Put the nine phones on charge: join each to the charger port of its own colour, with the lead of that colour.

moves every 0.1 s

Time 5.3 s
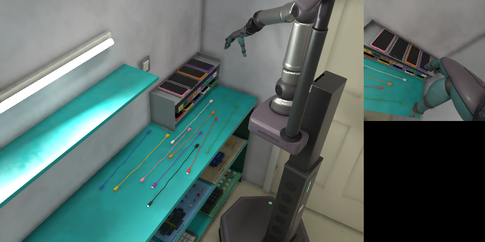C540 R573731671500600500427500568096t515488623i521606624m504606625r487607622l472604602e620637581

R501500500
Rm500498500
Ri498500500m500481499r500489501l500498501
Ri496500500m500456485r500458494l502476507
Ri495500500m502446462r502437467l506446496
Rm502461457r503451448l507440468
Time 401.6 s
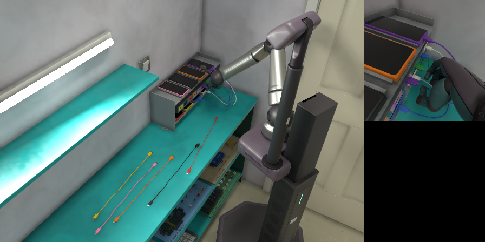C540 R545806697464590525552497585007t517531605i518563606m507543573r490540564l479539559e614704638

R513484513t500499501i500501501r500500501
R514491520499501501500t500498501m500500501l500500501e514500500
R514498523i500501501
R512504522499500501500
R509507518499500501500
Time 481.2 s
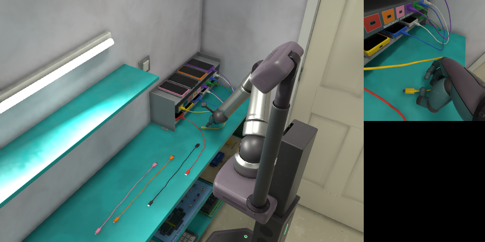C540 R543831643461590520546500589010t517529606i518565608m506543574r490540566l479539559e592709588

R500499499
hold
hold
hold
hold
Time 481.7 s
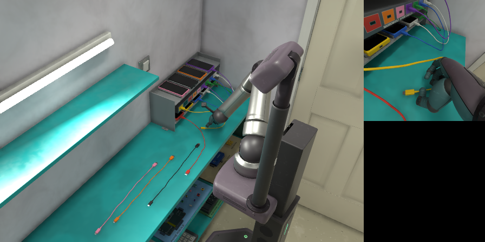C540 R543831643461590520546500589012t517528607i518566608m506543574r490540566l478539560e592709588

hold
hold
R500500499500499501500
R497502499500493501500
R493505499500487502500
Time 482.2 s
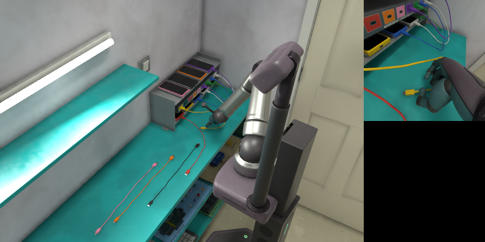C540 R543831643460590520544500590012t517528607i518566608m506543574r490540566l478539560e592710588

R490507498501482502500
R490508499501480502500
R489508499501478503500
R490508499501478503500
R490509499501479503500
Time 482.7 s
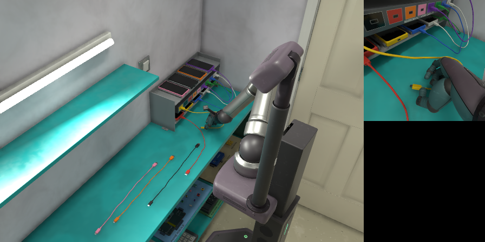C540 R538834642454588508518500598012t517528607i518566608m506543574r490540566l478539560e601716589

R492510499501481502500
R493513498500486502500
R496515499
R498515499e509520505
R499513499e504517505
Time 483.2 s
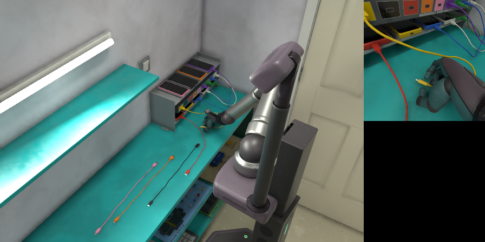C540 R535839642451587500500500600012t517528607i518566608m506543574r490540566l478539560e609725590

Re503511503
hold
R500502499
hold
Rt500505500i500495500
